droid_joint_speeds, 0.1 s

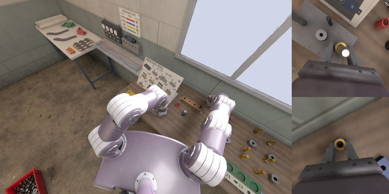R joints 24 97 -12 56 -40 15 -122, 602 -476 20, 33 -33 -88, -71 -70 0, 34. L joints -38 45 57 66 -124 18 -25, 442 -37 45, 45 -3 -89, -8 -100 -1, 45. Torso joints 880. Base. Camera 12 12 893, 53 12 -84, 21 -98 0

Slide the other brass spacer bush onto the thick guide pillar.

[0.00, 0.00, 0.00, 0.00, 0.00, 0.00, 0.00, 0.79, 0.00, 0.00, 0.00, 0.00, 0.00, 0.00, 0.00, 0.52, 0.000, 0.000, 0.000, 0.00]
